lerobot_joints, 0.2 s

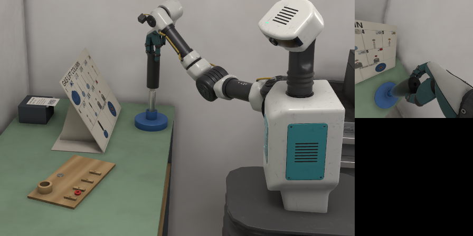R joints 66 54 65 12 -100 26, 454 -707 1092, 0 0 -100, 47 -88 0, 41, tips 16 16 124, 24 72 125, 6 73 126, -10 42 56, -22 42 51. Torso joints 271. Base. Camera 282 1217 1692, 3 -91 -41, -100 -6 5
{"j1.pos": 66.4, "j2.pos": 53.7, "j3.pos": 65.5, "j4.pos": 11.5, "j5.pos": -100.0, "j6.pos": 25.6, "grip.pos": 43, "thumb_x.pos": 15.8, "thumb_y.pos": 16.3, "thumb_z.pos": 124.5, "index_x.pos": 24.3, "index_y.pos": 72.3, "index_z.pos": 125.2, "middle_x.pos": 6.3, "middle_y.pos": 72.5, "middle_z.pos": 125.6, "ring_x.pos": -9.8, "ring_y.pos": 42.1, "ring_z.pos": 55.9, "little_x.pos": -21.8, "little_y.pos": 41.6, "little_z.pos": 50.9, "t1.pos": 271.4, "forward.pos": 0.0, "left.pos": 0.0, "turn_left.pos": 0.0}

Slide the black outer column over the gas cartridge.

{"j1.pos": 66.5, "j2.pos": 53.6, "j3.pos": 65.5, "j4.pos": 11.4, "j5.pos": -100.1, "j6.pos": 25.5, "grip.pos": 28, "thumb_x.pos": 17.2, "thumb_y.pos": 38.6, "thumb_z.pos": 120.3, "index_x.pos": 23.0, "index_y.pos": 61.9, "index_z.pos": 123.1, "middle_x.pos": 6.0, "middle_y.pos": 61.2, "middle_z.pos": 122.2, "ring_x.pos": -10.1, "ring_y.pos": 42.0, "ring_z.pos": 56.2, "little_x.pos": -21.4, "little_y.pos": 41.6, "little_z.pos": 50.8, "t1.pos": 271.5, "forward.pos": 0.0, "left.pos": 0.0, "turn_left.pos": 0.0}
